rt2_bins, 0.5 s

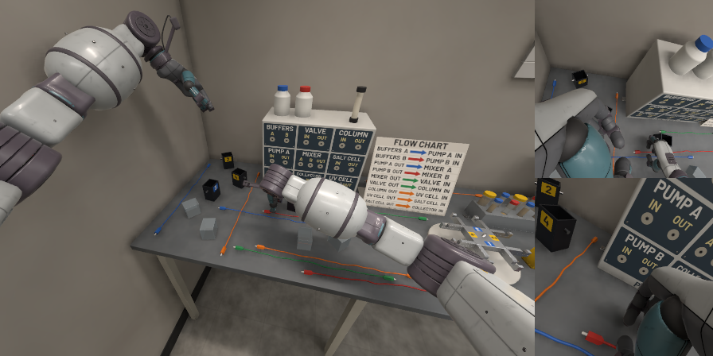R 821 -81 846, 4 3 -100, 93 -36 2, 6, tips 24 39 133, 27 78 135, 9 54 93. L 889 141 1230, -54 -57 -61, -80 12 59, 6, tips 24 -39 133, 27 -77 135, 8 -54 93. Base. Camera 222 -6 1414, 81 -6 -58, -7 -100 0

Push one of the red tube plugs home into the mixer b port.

0 129 128 112 129 127 125 241 128 128 128 128 128 128 128 128 128 128 128 128 128 128 128 242 128 128 128 128 128 128 128 128 128 128 128 128
